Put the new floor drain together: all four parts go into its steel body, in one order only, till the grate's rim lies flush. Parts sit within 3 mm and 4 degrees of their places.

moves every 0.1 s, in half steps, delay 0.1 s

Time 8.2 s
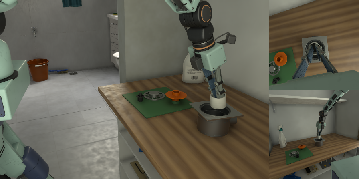C522 R566581431538591517540501408017e477468381

R500500500
hold
R500504500
R498520500
R496538501
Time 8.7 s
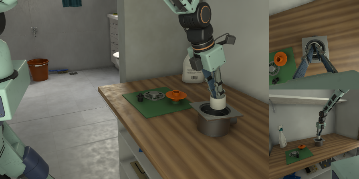C522 R566583431539591517540500408017e478469382

R494558501
R495568503
R496560501498500500500
R498540500
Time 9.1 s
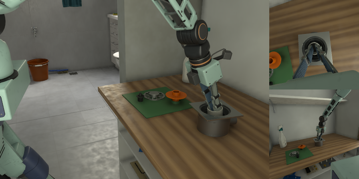C522 R565596432538591517540500408017e482475385

R500526500
R500520500e506510512
R500518500e504506511
R500512500
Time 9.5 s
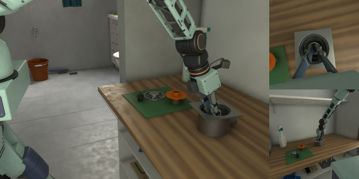C522 R564601432538591517540500408017e483477388

R500508500
hold
hold
hold
R499504498500500500491
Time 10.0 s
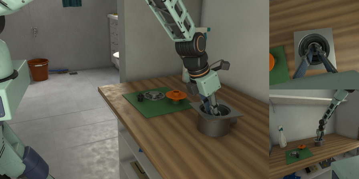C522 R565602432539591517540500408017e483477388

R499504498500500500491
R500504500500500502491
R500500502500500500490
R500498500
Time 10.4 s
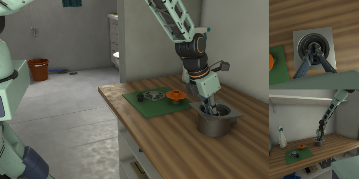C522 R564602432538591517540500408006e483478388

hold
hold
hold
R500482500
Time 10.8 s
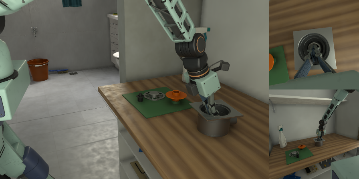C522 R564602432539591517540500408000e483477388

R500462500
R500436500
R497424505500498500540
R484428533500492500540
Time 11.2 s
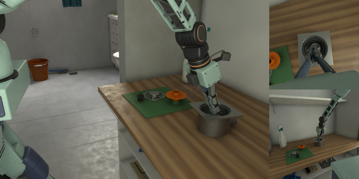C522 R564590432539591517541500409000e479471385

R469446565502486500540
R460470585502482500540
R458484591500482498535
R456496592500484498500
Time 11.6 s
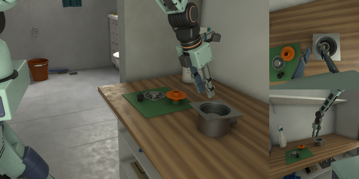C522 R556582448537590522551500414050e476465389

R456500594500484500500e497494551
R456506593500482500500e499500549
R456510594500482500500e501504549
R457518589500484500500e505512548
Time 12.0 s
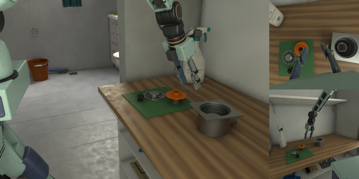C522 R546583469534590526562499421057e476465400

R464520578502486500500e506516545
R472524559502488500500
R480526541500490500500
R489522520500494500500
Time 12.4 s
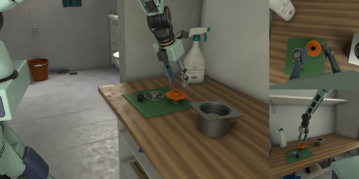C522 R540588482532590529569500427057e477468409

R498516508
R500508500
hold
hold
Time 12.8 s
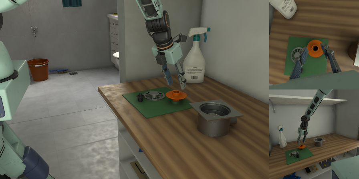C522 R540590483532590530569500428057e477469410

hold
R502514500500500500491
R500528500
R500534500
R500530500
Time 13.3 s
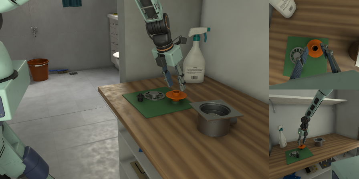C522 R540594483531590530569500428048e479472411

R500522500
R500514500
hold
hold
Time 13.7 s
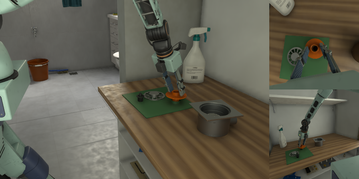C522 R540598483531590530569500428048e479474413

R500500500
R500500500500500500478
hold
hold
hold
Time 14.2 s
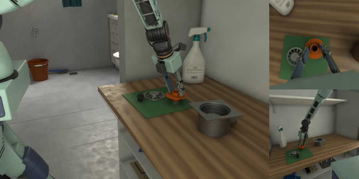C522 R540598483532590530569500428035e479473413

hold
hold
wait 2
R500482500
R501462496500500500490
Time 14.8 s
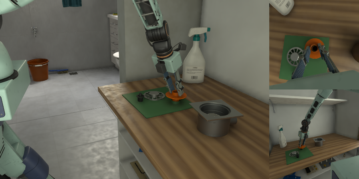C522 R540598483531590530569500428034e479473412

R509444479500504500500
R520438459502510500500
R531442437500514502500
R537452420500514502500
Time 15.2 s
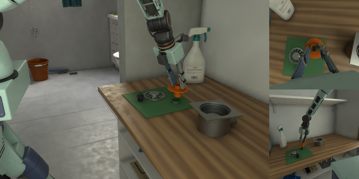C522 R543586477533590529566500425035e476466404

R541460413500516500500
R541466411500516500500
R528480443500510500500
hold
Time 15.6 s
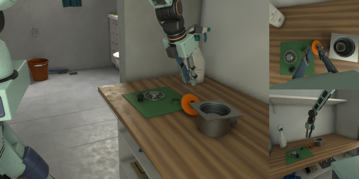C522 R551577459536590524557500418024e474463392

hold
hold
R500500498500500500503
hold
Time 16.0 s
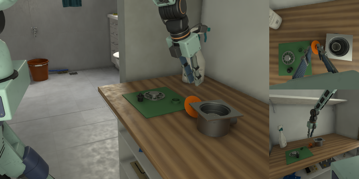C522 R552577458536590524556500417024e475463392

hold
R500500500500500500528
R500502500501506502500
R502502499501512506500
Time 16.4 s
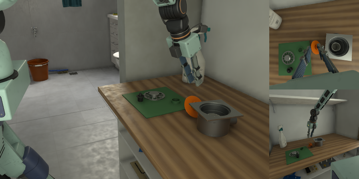C522 R552577458536590525556500417038e475463392

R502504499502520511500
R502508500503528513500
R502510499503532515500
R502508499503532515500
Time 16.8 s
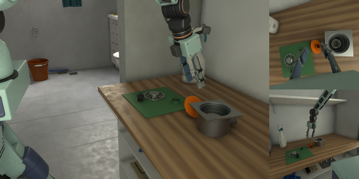C522 R552579458532593520541506409055e476465395

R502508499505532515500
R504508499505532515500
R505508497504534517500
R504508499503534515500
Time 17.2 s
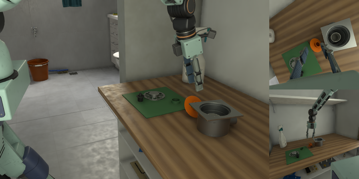C522 R553580457525595516516512402055e478469398

R502508499503532515500
R502508500505532515500e517528498
R504508499505532515500e519534490
R505508497503532515500e518534492
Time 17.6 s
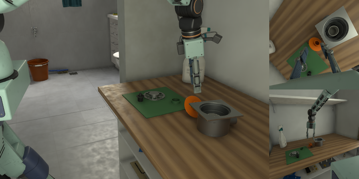C522 R554582457517598514490516402055e482474398

R502508499503532515500
R502508499505534515500e516530500
R504508499505534515500e515532497
R505508497504532517500e515534499
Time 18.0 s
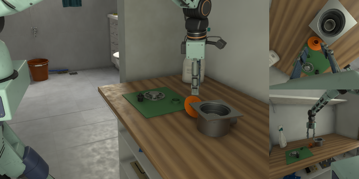C522 R554584457509599513464516408055e485481398

R504508501504532517500e515538499
R502508500503532515500e513536497
R502508499503532515500e513538495
R504508499503532515500e513540497
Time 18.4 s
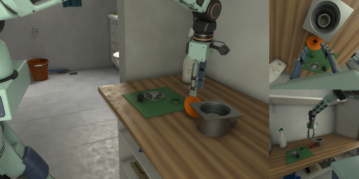C522 R555585456500599515441512420055e488489397

R504510499505532515500
R502510499505532515500
R502506499503532515500e509534498
R502506500503530515500
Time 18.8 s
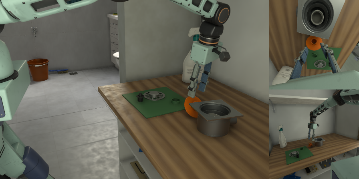C522 R556587456492598519422506437055e490496397

R504508499503526513500
R502506499502520509500e505524495
R500504500501514506500
R502500499501508502500
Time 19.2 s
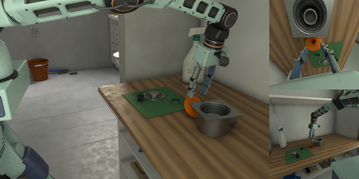C522 R556588456487597522412499453055e491502397

hold
R500500500
hold
hold
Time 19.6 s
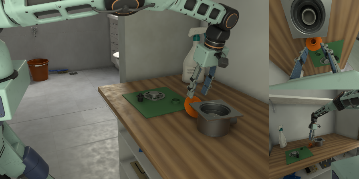C522 R556589456487596523411499454055e491502397

R500512498500500500492
R502526499
R503538497
R502538499
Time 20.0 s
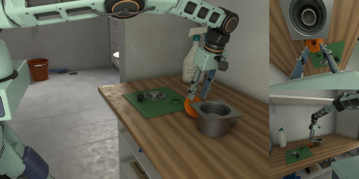C522 R557593455487596523411499454047e492505397

R500532498500500500500
R500526498
R500520500
R500512500
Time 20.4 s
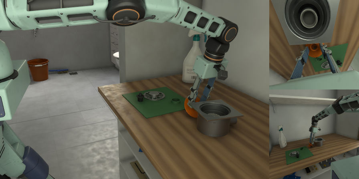C522 R557599455487596523411499454047e492509398

R500506500
hold
hold
R500500500500500500479
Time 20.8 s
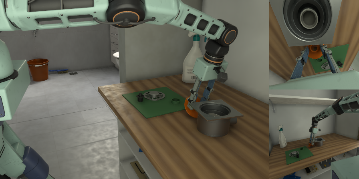C522 R557600455487596523411499454047e492509398

hold
hold
hold
hold
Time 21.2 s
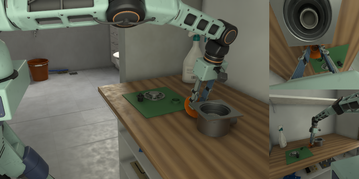C522 R557600455487596523411499454034e492509398

hold
R499482504500498500500
R499462506499496498500
R498452508494488490500
R496452507490478483500
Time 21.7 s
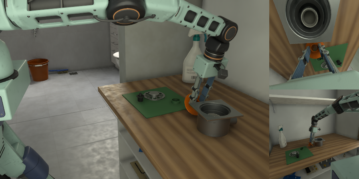C522 R557595456488597522412500452034e492504398

R496456509488474481500
R496460507490474481500
R499462506488472479500
R500464502488472479500
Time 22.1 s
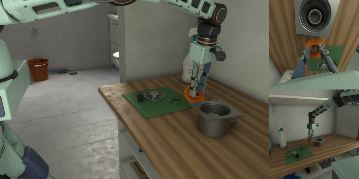C522 R556586458499599512424507436034e489491397

R500468500488472479500
R501470494488472479500
R503472488488474479500
R504476484488474481500
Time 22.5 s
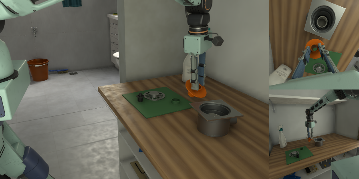C522 R556579457514599505441512421034e485481396

R504480482488472481500
R504484481488472479500
R505486479488474479500
R506488475488474479500
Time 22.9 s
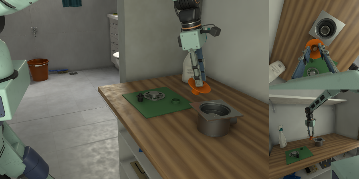C522 R557575453529596501460513409034e481472394

R506490473488474481500
R506494473488472481500
R509496469488472479500
R508500467488472479500
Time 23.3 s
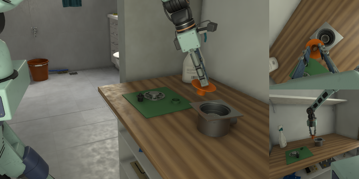C522 R558573448543590500481509402034e476465391

R509502463488474479500
R512508458488474479500
R516524448491482486500e497500479
R517542442496490493500
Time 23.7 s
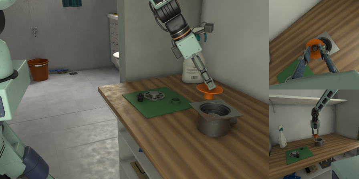C522 R561574439557582502502502400034e473462388

R514552458499494498500
R506548483499498498500
R500536500
R500522502
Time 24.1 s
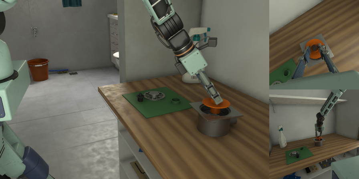C522 R563585432558581503505500400034e477467386

hold
hold
hold
R500502500
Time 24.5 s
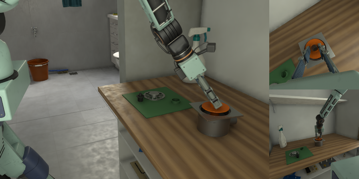C522 R563587432559581503505500400034e478468386

R500506502
R500510502
R498510501
R498510500
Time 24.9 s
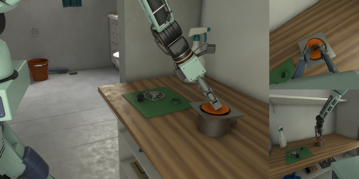C522 R563588432559581503505500400034e478469387

R500510500
R500510500
R500510500
R500510500
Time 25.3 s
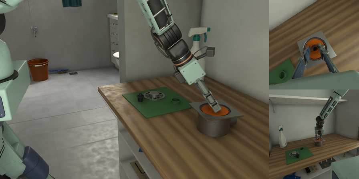C522 R563590432558581503505500400034e479471387

R500510500
R500510500
R500510500
R500510500
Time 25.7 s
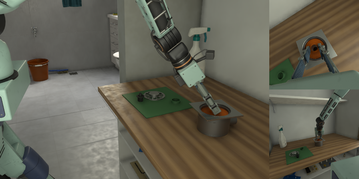C522 R563593432558581503505500400034e480472387

R500510500
R500510500
R500510500
R500512500
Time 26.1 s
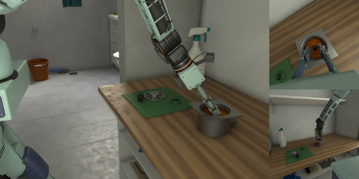C522 R563594432559581503505500400034e481474386

R500514500
R500500500
hold
hold
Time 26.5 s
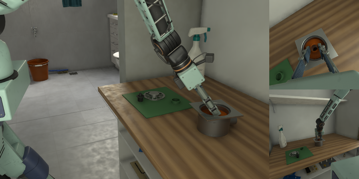C522 R563595432559581503505500400034e481474387

hold
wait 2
R500500500500500500511
hold
hold
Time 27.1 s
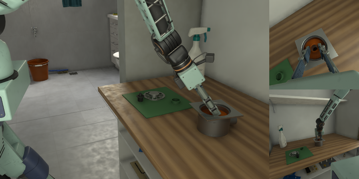C522 R563595432559581503505500400043e481474387

hold
hold
hold
R500484500
R497466503500498500500
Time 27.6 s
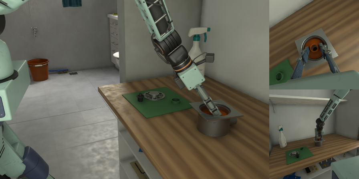C522 R563593432559581503505500400045e480473387

R484452515501492506500
R469452530499484514500
R452464546498476518500
R439482558497472520500
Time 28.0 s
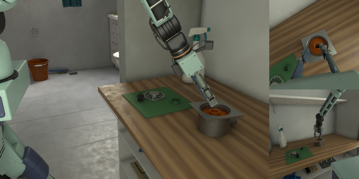C522 R557584438551585508516500401046e475464388

R434494563496472518500
R431500566496472516500
R427504567497470512500
R427506565499470506500e498496508
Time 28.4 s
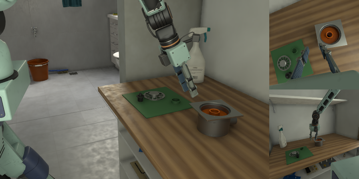C522 R542583452539591515536500407046e474463388

R427508567500470500500e496494516
R427508569500470500500
R427512567500470500500
R425514567500470500500
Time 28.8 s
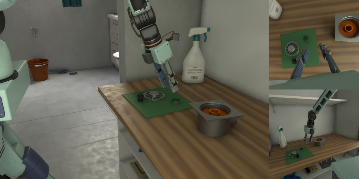C522 R526585467535591523556500417046e473462393

R427516565500470502500
R427518567501470502500
R430522564502472500500
R436526557500474500500e512518529
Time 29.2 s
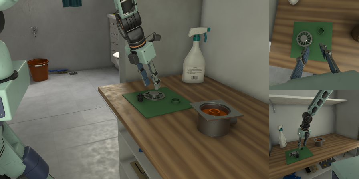C522 R510589481529591531573500431046e474463400

R453526543500478500500
R471526526501484502500
R485520513
R495514505500498500500
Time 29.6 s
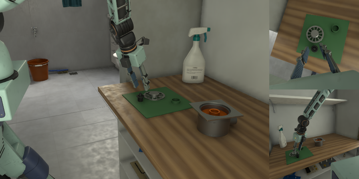C522 R503595488524591534581501441046e477467404

R500506500
hold
hold
hold
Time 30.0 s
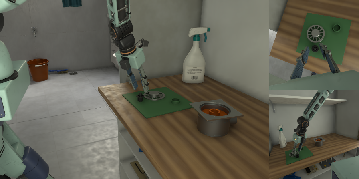C522 R503595488525591534581500441046e477468404

R500512500500500500477
R500524502
R500528502
R500524500
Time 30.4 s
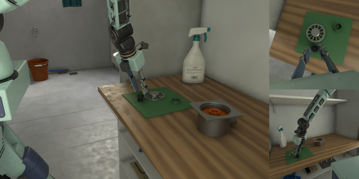C522 R503599488525591534581500441023e479471406

R500518500
R500512500
R500506500
hold
